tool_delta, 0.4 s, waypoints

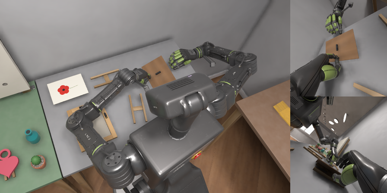R 239 1045 793, -72 61 -33, -56 -79 -26, 26, tips 15 27 125, 21 67 125, 4 67 125, -13 68 122, -28 70 109. L 62 1094 702, 3 100 4, -57 5 -82, 0, tips 33 -78 95, 29 -110 122, 5 -40 64, -10 -38 58, -22 -37 55. Base. Camera 1908, 7 87 50, 100 -8 0

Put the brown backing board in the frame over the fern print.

R501508526501500500483t500510500i500493500m500491500r500489500l500491500 L500500501499500501500t500500500i500500500m500501501r500500500l500500500
